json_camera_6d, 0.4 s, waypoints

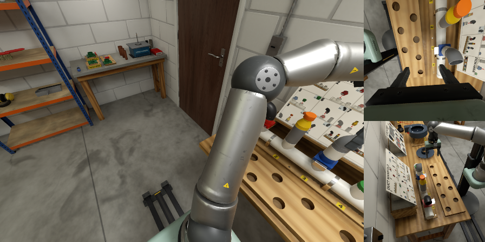R 515 53 429, 0 73 69, 84 -37 39, 78. Base. Camera 646, 0 -73 -68
{"arm": {"position": [0.515, 0.053, 0.429], "rotation": [-0.543, -0.574, 0.613, 0.840, -0.375, 0.393], "gripper": 0.078}, "base": [0.000, 0.000, 0.000]}

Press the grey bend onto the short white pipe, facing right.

{"arm": {"position": [0.506, 0.054, 0.421], "rotation": [-0.543, -0.574, 0.614, 0.840, -0.367, 0.400], "gripper": 0.078}, "base": [0.000, 0.000, 0.000]}
